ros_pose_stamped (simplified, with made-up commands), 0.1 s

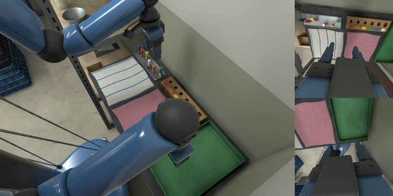R 444 -169 212, 7 3 -100, 19 -98 -2, 70. L 546 201 234, 10 1 -99, 7 -100 0, 60. Base. Camera 340 -272 695, 19 51 -84, 93 -37 -1
right_pose: {position: {x: 0.4435, y: -0.1689, z: 0.2121}, orientation: {x: -0.995, y: -0.093, z: -0.037, w: 0.012}}
right_gripper: {position: 0.0703}
left_pose: {position: {x: 0.5459, y: 0.2011, z: 0.2336}, orientation: {x: -0.998, y: -0.035, z: -0.052, w: 0.002}}
left_gripper: {position: 0.0602}
base: {forward: 0.0000, left: 0.0000, turn_left: 0.000}

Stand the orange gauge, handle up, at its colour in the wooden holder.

right_pose: {position: {x: 0.4343, y: -0.1617, z: 0.2167}, orientation: {x: -0.983, y: -0.167, z: -0.066, w: 0.024}}
right_gripper: {position: 0.0560}
left_pose: {position: {x: 0.5709, y: 0.2492, z: 0.2311}, orientation: {x: -0.993, y: -0.061, z: -0.097, w: 0.007}}
left_gripper: {position: 0.0272}
base: {forward: 0.0000, left: -0.0001, turn_left: 0.000}
